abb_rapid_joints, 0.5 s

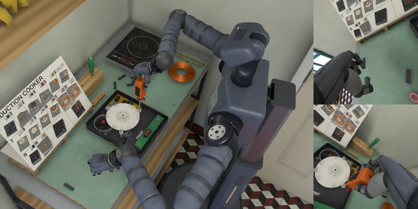R joints 87 32 -84 128 56 -107 106, 451 -93 1071, -3 0 -100, 95 -31 -3, 35, tips 23 19 124, 23 70 125, 6 69 125, -10 43 56, -22 42 51. L joints 58 73 -73 122 43 -63 62, 491 311 962, -1 0 -100, -100 -7 1, 14, tips 18 -26 107, 17 -67 108, 6 -44 74, -10 -40 66, -21 -39 59. Torso joints 757. Base. Camera 209 910 2253, 9 -61 -79, -96 -25 8
T_ROB_R: MoveAbsJ [86.8,32.4,-84.3,127.7,56.4,-107.5,106.3], vmax, fine, tool0;
T_ROB_R: g_MoveTo 35.3;
T_ROB_R: Set_thumb [22.6,19.4,124.2];
T_ROB_R: Set_index [23.0,70.1,125.0];
T_ROB_R: Set_middle [5.7,69.2,124.8];
T_ROB_R: Set_ring [-10.0,43.1,55.6];
T_ROB_R: Set_little [-21.9,41.6,51.0];
T_ROB_L: MoveAbsJ [57.7,73.4,-73.0,122.3,42.5,-62.6,62.3], vmax, fine, tool0;
T_ROB_L: g_MoveTo 13.9;
T_ROB_L: Set_thumb [17.6,-26.5,106.5];
T_ROB_L: Set_index [17.4,-67.2,108.1];
T_ROB_L: Set_middle [6.1,-43.5,73.9];
T_ROB_L: Set_ring [-9.7,-40.0,66.4];
T_ROB_L: Set_little [-21.4,-38.9,59.5];
Set_torso [756.8];
Set_base [0.0,0.0,0.0];

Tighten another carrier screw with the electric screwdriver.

T_ROB_R: MoveAbsJ [87.2,33.2,-83.8,128.3,56.3,-106.3,104.0], vmax, fine, tool0;
T_ROB_R: g_MoveTo 20.3;
T_ROB_R: Set_thumb [25.8,60.8,108.2];
T_ROB_R: Set_index [20.8,49.3,119.0];
T_ROB_R: Set_middle [5.2,51.9,117.7];
T_ROB_R: Set_ring [-10.1,43.4,55.4];
T_ROB_R: Set_little [-21.4,41.1,51.4];
T_ROB_L: MoveAbsJ [57.6,73.5,-73.1,122.4,42.4,-62.5,62.4], vmax, fine, tool0;
T_ROB_L: g_MoveTo 14.0;
T_ROB_L: Set_thumb [17.5,-26.0,106.7];
T_ROB_L: Set_index [17.8,-67.2,108.1];
T_ROB_L: Set_middle [6.1,-43.6,74.0];
T_ROB_L: Set_little [-21.2,-38.8,59.5];
